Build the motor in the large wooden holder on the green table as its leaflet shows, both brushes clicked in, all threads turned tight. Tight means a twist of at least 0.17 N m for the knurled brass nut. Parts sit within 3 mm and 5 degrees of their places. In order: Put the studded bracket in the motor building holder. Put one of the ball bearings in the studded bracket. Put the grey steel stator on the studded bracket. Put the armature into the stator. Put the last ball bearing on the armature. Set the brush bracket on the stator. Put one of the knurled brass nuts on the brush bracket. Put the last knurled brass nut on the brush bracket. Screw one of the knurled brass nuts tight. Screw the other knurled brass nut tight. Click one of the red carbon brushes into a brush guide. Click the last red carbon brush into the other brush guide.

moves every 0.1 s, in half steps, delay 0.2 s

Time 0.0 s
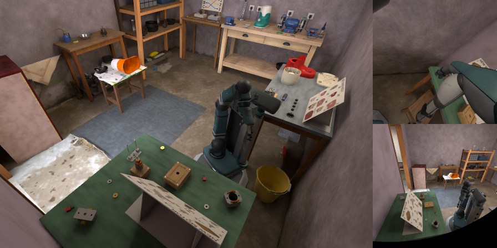C541 R580672434501600500513500401096t515488623i521606624m504606625e565689519

hold
R500498500
R500494500e500494500
R500486500e501486502
R500480500e501478502
R500474500e501472502
R500468500e501466502
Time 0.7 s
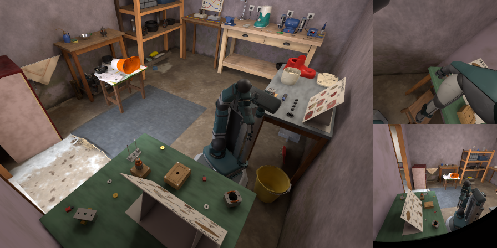C541 R580670434501600500513500401096t515488623i521606624m504606625e565687519

R500460500e500460500
R500454500e499458498
R500450500e500456494
R500446500e502456491
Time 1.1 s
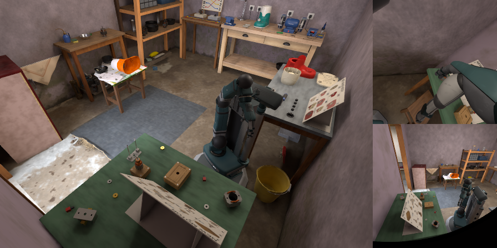C541 R580664434501600500513500401096t515488623i521606624m504606625e565680519

R500450500e500456494
R500456500e500458500
R500460500e501458502
R500458500e501458502
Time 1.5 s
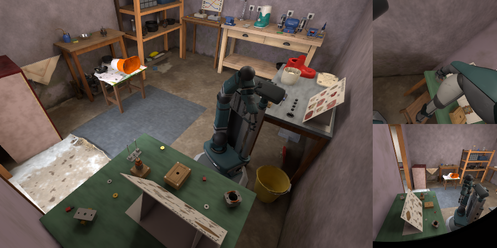C541 R580653434501600500513500401096t515488623i521606624m504606625e565671517

R500458500e501458502
R498456501e500456500
R500454500e500456500
R500454500e499456498
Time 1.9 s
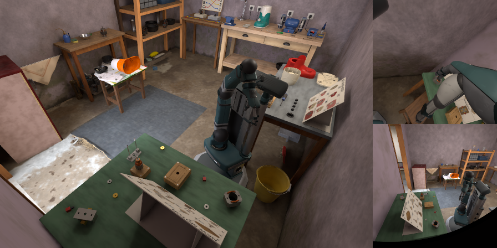C541 R580643434501600500513500401096t515488623i521606624m504606625e565660517

R500456500e500458500
R501460502e499458502
R501460502e499458504
R500456500e500458500
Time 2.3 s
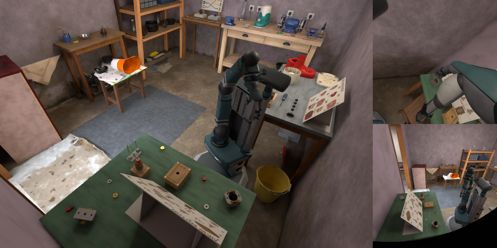C541 R580634434501600500513500401096t515488623i521606624m504606625e565653517

R499456498e499456498
R500458500e501458502
R499458502e499458504
R500456500e500456500
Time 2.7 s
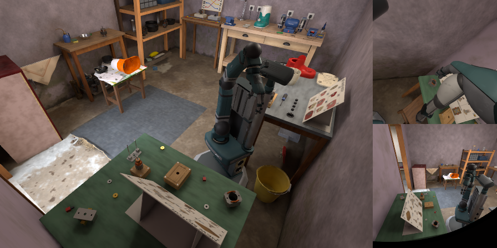C541 R580626434501600500513500401096t515488623i521606624m504606625e565644517

R499456498e500456500
R500454500e499456498
R501456502e500458500
R500460500e501458502
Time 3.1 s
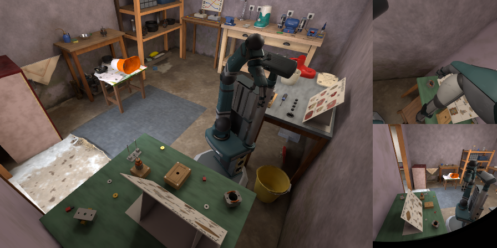C541 R580615434501600500513500401096t515488623i521606624m504606625e565632517

R500458500e500458500
R500458500e500458500
R500456500e499458498
R500458500e501458502
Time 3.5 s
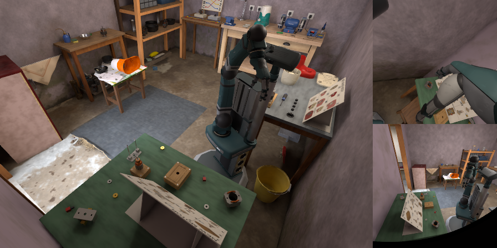C541 R580607435501600500513500401096t515488623i521606624m504606625e565626517

R500458500e501458502
R500458500e501458502
R500458500e501458502
R500456500e500458500
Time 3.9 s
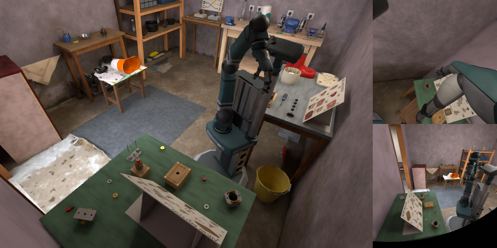C541 R580599434501600500513500401096t515488623i521606624m504606625e565617517

R498456501e500458500
R500458500e500458500
R500460500e501458502
R500460500e501458502
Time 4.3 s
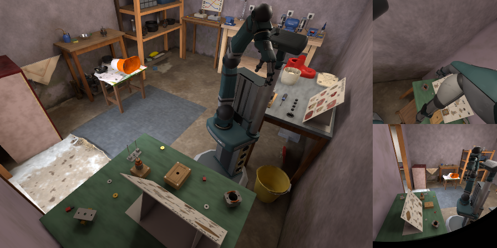C541 R580589434501600500513500401096t515488623i521606624m504606625e565608517

R500458500e501458502
R500458500e501458502
R500460500e499458504
R500466500e499458511
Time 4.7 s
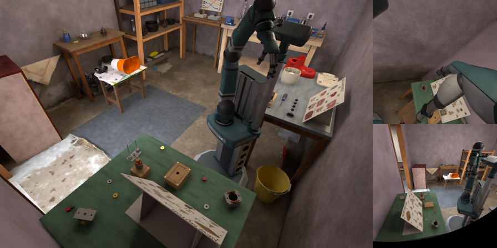C541 R580580434501600500513500401096t515488623i521606624m504606625e565596517

R500474500e499466511
R501480502e499478504
R499486502e500488500
hold
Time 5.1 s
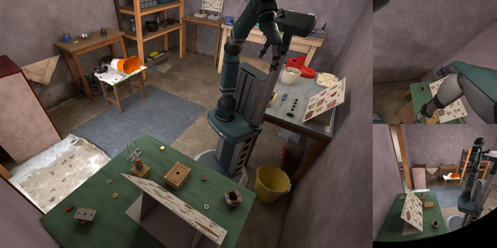C541 R580574434501600500513500401096t515488623i521606624m504606625e565590519

hold
hold
R500496500
R500492500e499492498
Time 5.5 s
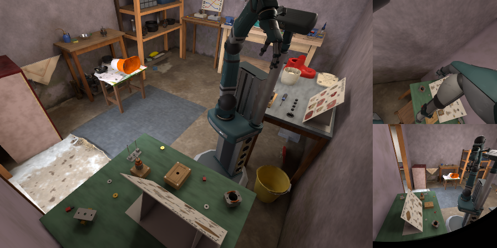C541 R580572435501600500513500401096t515488623i521606624m504606625e565589519

R500482500e500482500
R500472500e500470500
R500464500e500462500
R500456500e499458498
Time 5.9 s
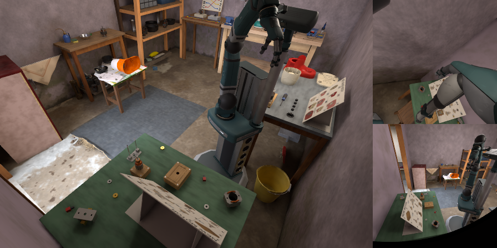C541 R580568435501600500513500401096t515488623i521606624m504606625e565585519

R500448500e502456491
R500446500e501456489
R499452498e500456494
R500458500e500456500
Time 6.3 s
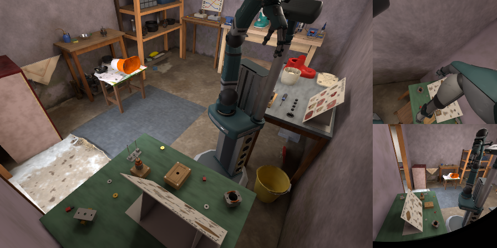C541 R580560435501600500513500401096t515488623i521606624m504606625e565579518

R501458502e501458502
R500460500e501458502
R500458500e500458500
R500458500e500458500
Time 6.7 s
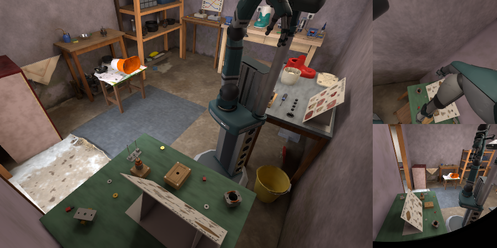C541 R580549435501600500513500401096t515488623i521606624m504606625e565567517

R500456500e499458498
R500458500e500458500
R500456500e500458500
R500458500e501458502
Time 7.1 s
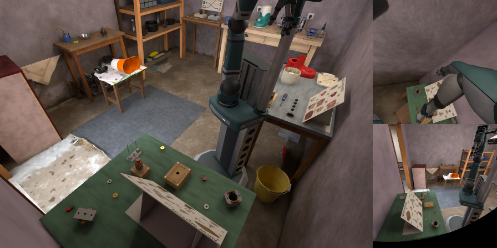C541 R580541434501600500513500401096t515488623i521606624m504606625e565561517

R500458500e500458500
R498460501e501458502
R500458500e501458502
R500458500e501458502
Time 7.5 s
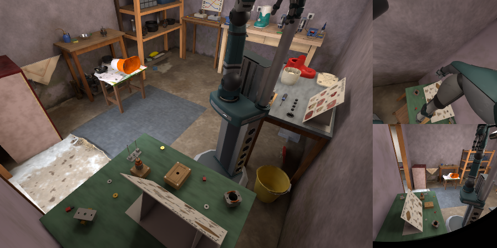C541 R580531434501600500513500401096t515488623i521606624m504606625e565549517

R500456500e499456498
R500458500e501458502
R500456500e500456500
R501456502e500456500
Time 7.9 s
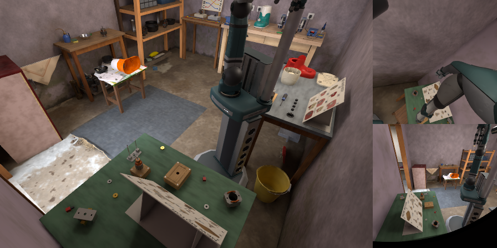C541 R580522434501600500513500401096t515488623i521606624m504606625e565540517

R500456500e500458500
R500460500e501458502
R500464500e498458509
R498474501e499464513
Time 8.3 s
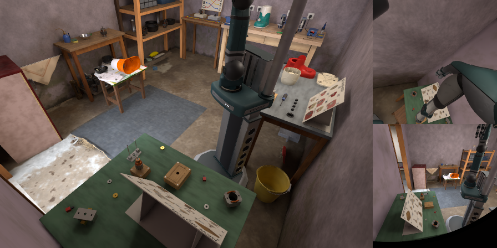C541 R580513434501600500513500401096t515488623i521606624m504606625e565531517

R498484501e500478508
hold
hold
hold
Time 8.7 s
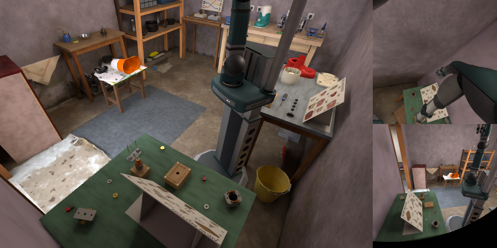C541 R580510434500600500513500401096t515488623i521606624m504606625e565526519

R500508492501504498500
R501522479502510493500
R500542463506518490500
R498560449508526485500
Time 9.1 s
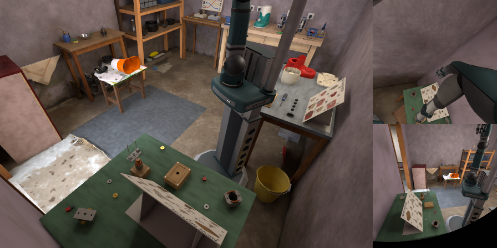C541 R581512433503600501510501400096t515488623i521606624m504606625e565526519

R496578439510534483500
R495596435511538478500
R493606438511542478500
R491612442510544477500
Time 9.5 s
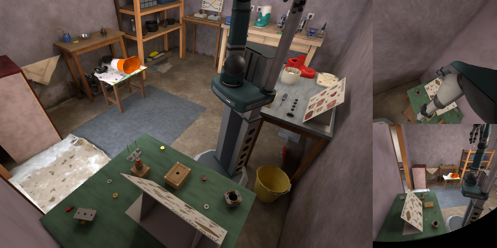C541 R581525422514599506491507401096t515488623i521606624m504606625e565526519

R486614450508546477500
R484618455510548477500
R481620462511548478500
R478622466511550478500
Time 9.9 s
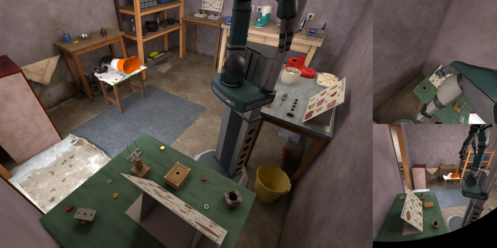C541 R580549411532595506462519409096t515488623i521606624m504606625e566526519

R474622474511552478500
R471622483509552479500
R466622490509552481500
R462622498509554481500
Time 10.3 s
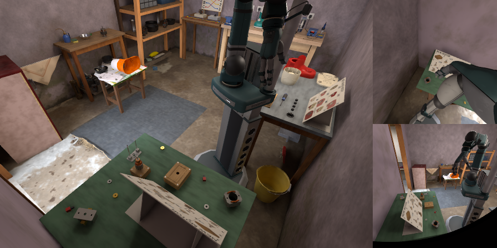C541 R576577404549587498434536434096t515488623i521606624m504606625e567526516

R457620503510554483500
R455618508508554483500
R450618516508556483500
R448616520508556485500
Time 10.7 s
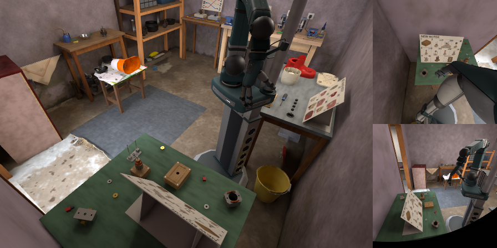C541 R569602403557580482420549466096t515488623i521606624m504606625e568525512

R444612523508556485500
R445606527507554488500
R450592528506548490500
R455574527504540493500
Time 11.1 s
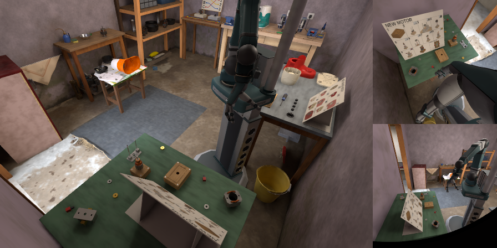C541 R561623406556576466419558498096t515488623i521606624m504606625e568525506

R464552520503528495500
R475534513503518497500
R486518508
R493506504500504500500
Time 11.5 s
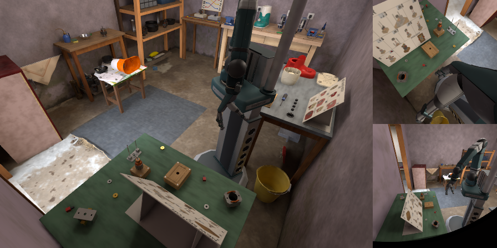C541 R553638410550574455425563520096t515488623i521606624m504606625e566525498

hold
R498498501500500500500
B500500499
B500500492
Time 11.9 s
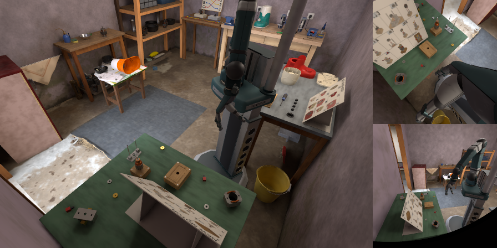C541 R552639411549574453426563522096t515488623i521606624m504606625e566525497

B500500480
R498500501 B500500464
R496500501 B500500450
B500500439
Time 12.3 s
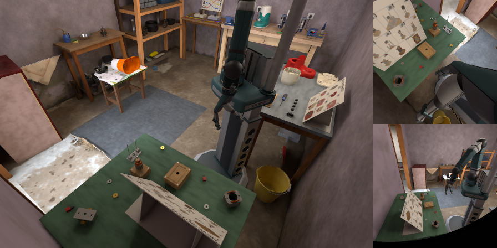C541 R547639413546574451427563526096t515488623i521606624m504606625e565525498

B500500432
B500500426
B500500425
B500500426
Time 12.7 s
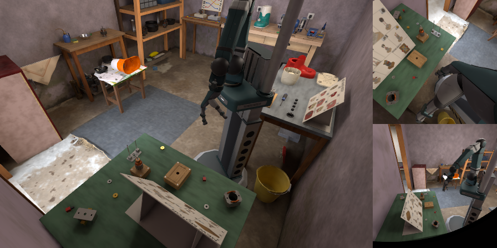C541 R531639420537574444432563538096t515488623i521606624m504606625e564525500

B500500432
B500500440
B500500450
B500500463
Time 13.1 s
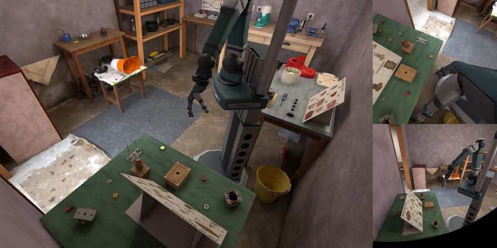C541 R513639432525574438441563551096t515488623i521606624m504606625e562525504

B500500479
R502500499 B502500493
B510500500
B522500501
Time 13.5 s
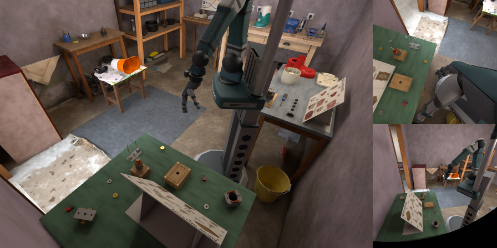C541 R506639438519574436446563556096t515488623i521606624m504606625e561525506

B535500501
B547500501
B556500500
B562500500
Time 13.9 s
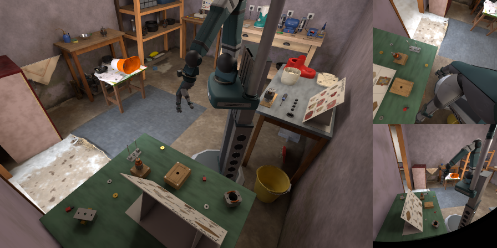C541 R496639438519574436446563556096t515488623i521606624m504606625e553525506

B565500500
B565500500
B561500500
B555500500
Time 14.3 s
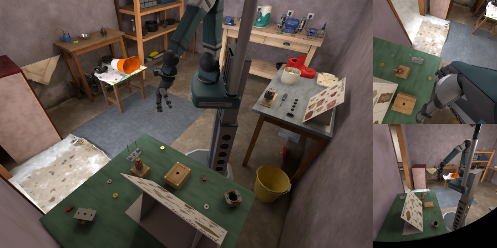C541 R470639439519574436446563556096t515488623i521606624m504606625e528525506

B547500501
B536500500
B524500500
B510500501
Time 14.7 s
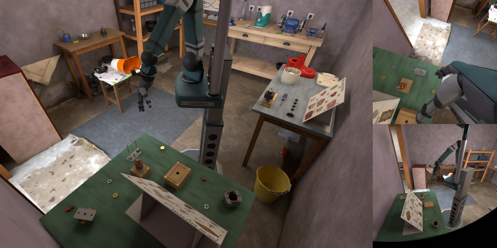C541 R448639439520574436446563556096t515488623i521606624m504606625e505525507

B502500509
B499500522
B499500538
R498500499 B500500552
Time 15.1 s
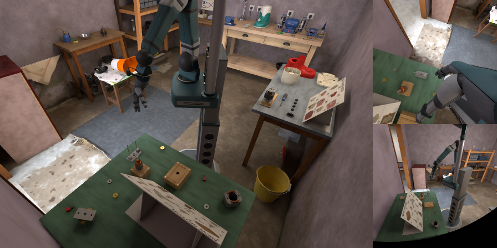C541 R446639437521574436445563555096t515488623i521606624m504606625e499525507

B500500563
R502500499 B500500570
B500500574
B500500573
